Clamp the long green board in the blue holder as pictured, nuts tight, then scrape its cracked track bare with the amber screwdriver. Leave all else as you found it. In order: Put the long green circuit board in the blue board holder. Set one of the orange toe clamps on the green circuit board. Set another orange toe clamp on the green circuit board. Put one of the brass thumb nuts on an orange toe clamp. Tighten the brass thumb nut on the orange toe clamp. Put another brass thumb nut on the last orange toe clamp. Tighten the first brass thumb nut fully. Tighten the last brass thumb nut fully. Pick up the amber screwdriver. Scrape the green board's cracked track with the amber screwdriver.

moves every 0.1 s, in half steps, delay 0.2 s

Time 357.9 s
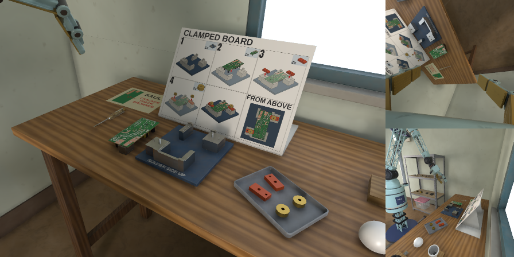C531 R423544379511582556411533469176e410371274

hold
R499500502500498500500
R497500505499494496500
R495502512496484493500
R493502521493474489500
R495502526490464486500
R495502528488456480500
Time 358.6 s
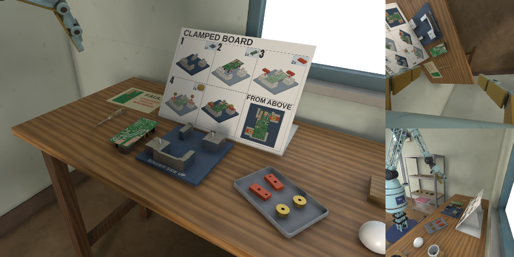C531 R423544380509583555415536460176e410371275

R502502531485452477500
R511502532484448473500
R521500530486444471500
R528498526485444469500
R538496525483448469500
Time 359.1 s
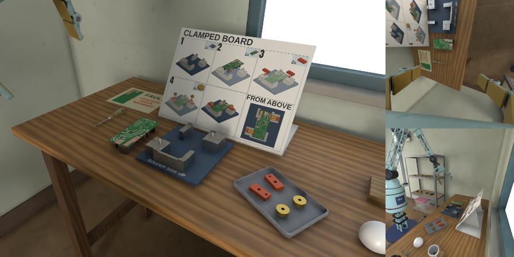C531 R424544389505588547451543424176e413374280

R548494524485452469500
R551492521486458471500
R548492516489466474500
R541492514490474478500
R530492510493482483500
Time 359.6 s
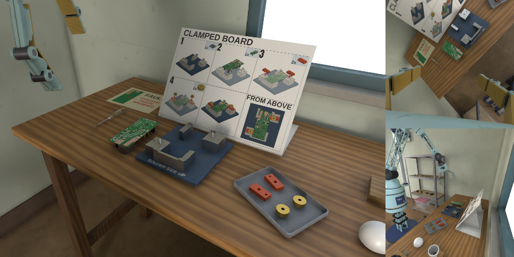C531 R435543395510592537504536407176e416377285

R518496505497490488500
hold
hold
hold
R500502500
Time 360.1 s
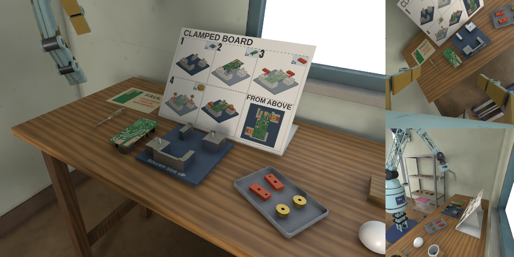C531 R440542397515593534520531407176e417378287

R500512500e500512500
R501526502e500528500
R500540500e500540500
R500548500e501544504
R500550500e502544506
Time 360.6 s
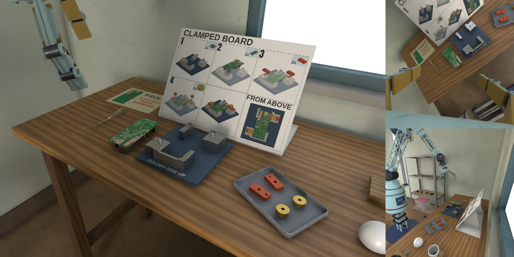C531 R440546397515593534520531407176e416381288

R500546500e501542504
R500540500e500540500
R500538500e499540498
R500540500e499542498
R500544500e500542500
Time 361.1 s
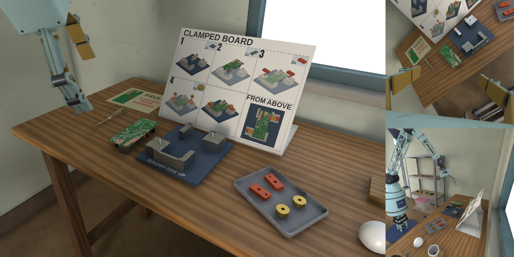C531 R440559397516593534520531407176e417393288

R500542500e500542500
R500540500e500540500
R500538500e499538498
R500538500e499540498
R500538500e499540496
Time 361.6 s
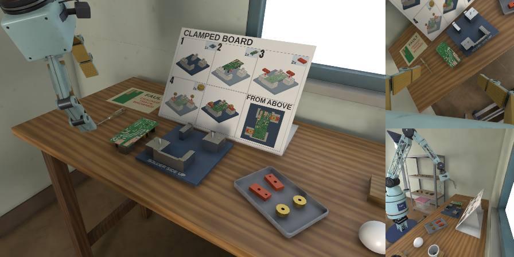C531 R440570397516593534520531407176e417404288

R500528500e498536492
R500514500e498520494
hold
hold
hold
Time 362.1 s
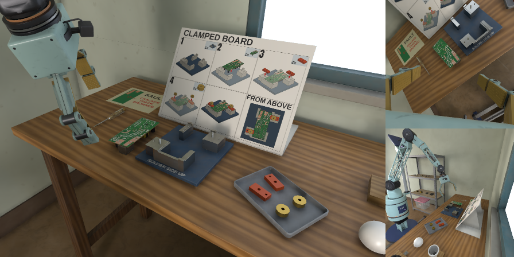C531 R440577397516593534520531407176e416413287

hold
R500502500500498500500
R501502502499488496500
R504502505495476491460
R508502506492462486460
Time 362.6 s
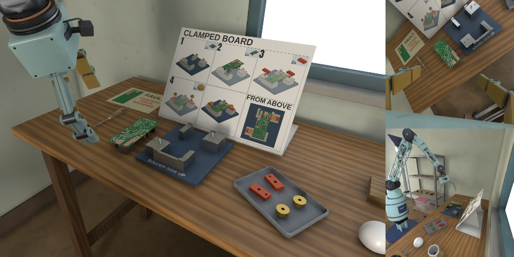C531 R440577397515593534522531407176e416413287

R511504509490448480460
R511504511490440478460
R509506512489438476468
R511506511489436476500
R512504513489436476500
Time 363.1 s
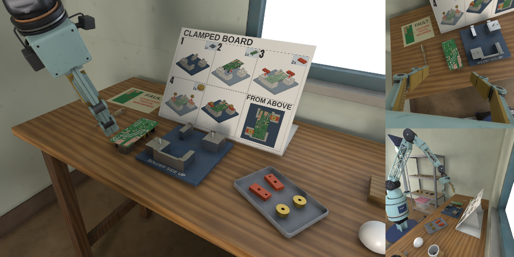C531 R443578399516593534564516425130e417414289

R514502513489436476500
R511504511489436476500
R511504511491436475500
R511504511491436475500
R511504511489436476500
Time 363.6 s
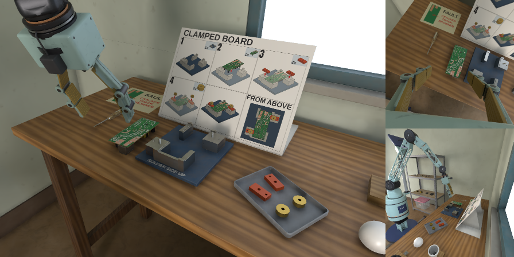C531 R446579402516593534597492477120e419416292

R511506511489436474500
R512506513489436474500
R509502512489436476500
R511504511489438476500
R511504511489438474500
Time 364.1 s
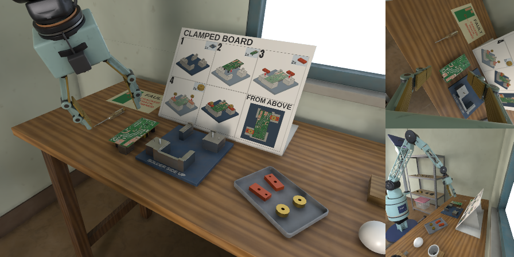C531 R449580406517592534587470539120e421418295

R512506513489436474500
R511506511489436476500
R513506511489436476500
R511504511489436474500
R511504511487438475500
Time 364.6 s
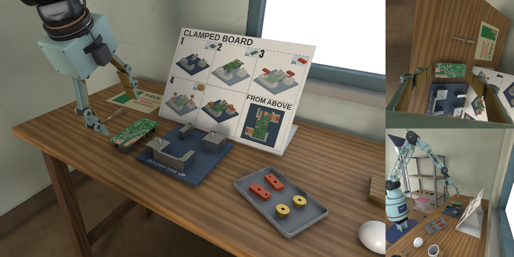C531 R452582409517592535540461583120e422420297

R511506511487438475500
R511506511489436476500
R511506511489436476500
R511506511487436475500
R509510512487436475500
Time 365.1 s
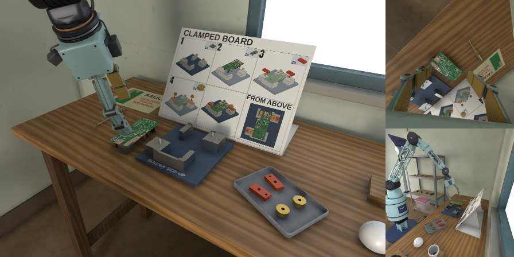C531 R455583412518592535475470592120e423422300

R509510510487436477500
R509508510489438476500
R508510508490444478500
R505514505491452482500
R503526503495472489500
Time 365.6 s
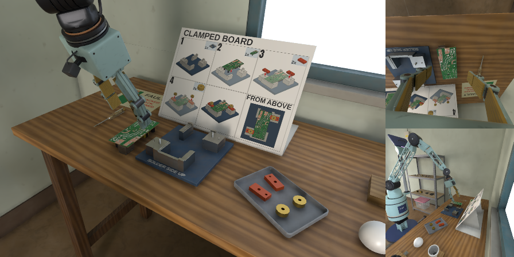C531 R457586415518592534422492562120e425425303

R501534502499490496500
R500524500
hold
R500498500
hold
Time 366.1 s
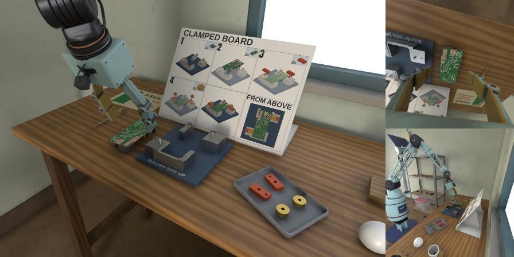C531 R458592415518592535412500547120e426428307

hold
hold
hold
R503518503500502500468
R508536506
R506546507
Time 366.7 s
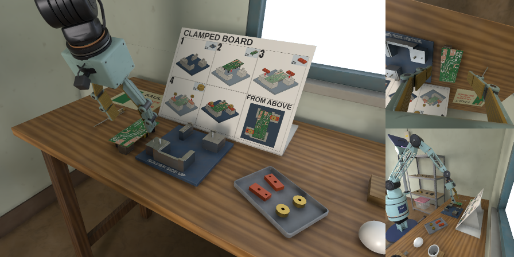C531 R458592416518592535412500547120e426428307

R502536501
R500520500
hold
hold
R500500500500500500473
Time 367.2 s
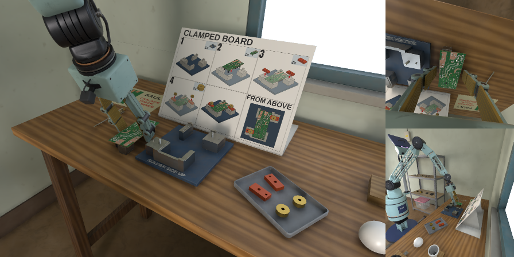C531 R459601417519592534412500548088e428433312

hold
hold
hold
hold
hold
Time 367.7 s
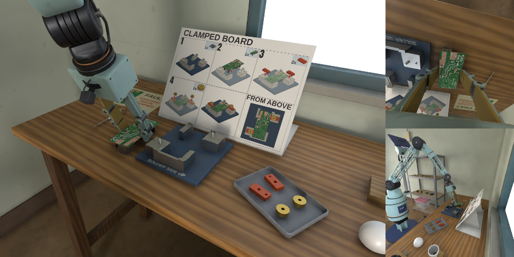C531 R459601417519592535412500548067e428433312

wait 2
R501478498500504500500
R505456496500510500500
R513446494498526501500
R519454495498544501500
R526460491498558499500
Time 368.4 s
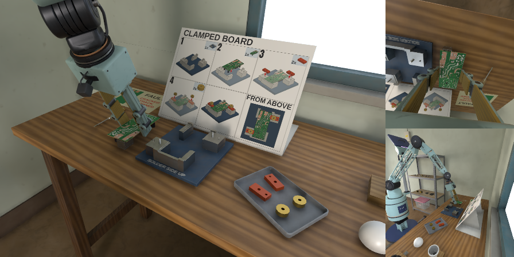C531 R460594416520592534415499553066e427431310

R530464488499564496500
R532474487497568497500
R532478489497570497500
R532484489497572497500
R532486487497572497500
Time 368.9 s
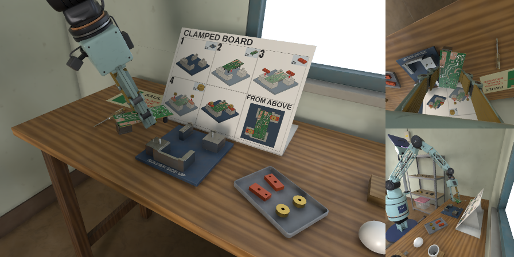C531 R467585413534593517456499590066e424430309

R532488487499572496500
R532490487499572496500
R534490487498572499500
R536492486498572499500
R535496484498572499500
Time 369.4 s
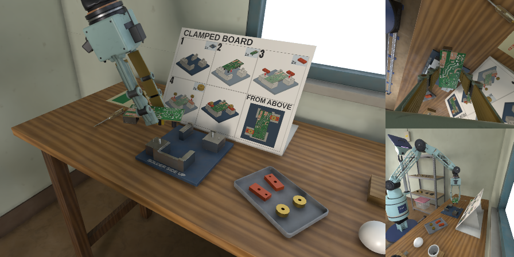C531 R476581410537592492522499597066e426438318

R534496487498570499500
R534498487498570499500
R532498487498572501500
R531500485498572501500
R529502486498572501500
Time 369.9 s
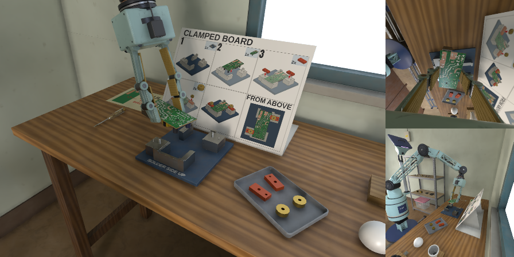C531 R484579406524592470578500562066e436450327

R530504488498572501500
R530504490498572501500
R528506488499570502500
R528508488501570502500
R524512489501566502500
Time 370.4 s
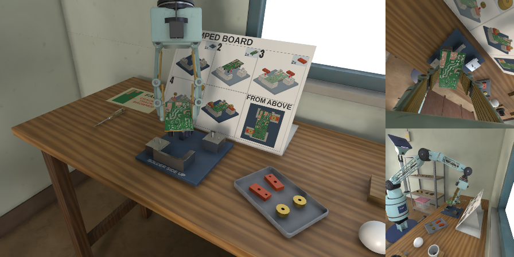C531 R492579403500592461600499499066e451462331

R519514493501560502500
R513518494501544502500
R507520496501526502500
R502514499500512500500
hold
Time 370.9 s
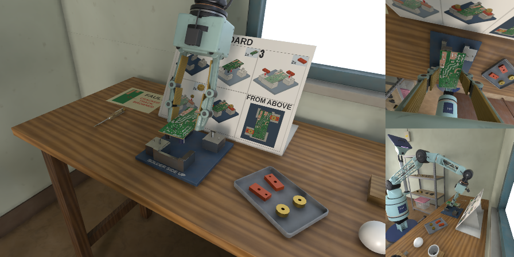C531 R497583401480592466586500450066e465467329

hold
hold
hold
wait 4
R501518498500502500500
R501536496502504499500
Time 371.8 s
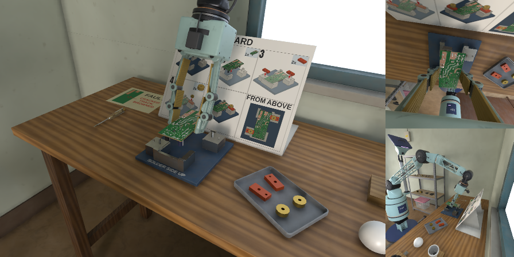C531 R497584401479592467585500447066e466468329

R501546496
R502540499502502499500
R501532502
R500522500
R500514500
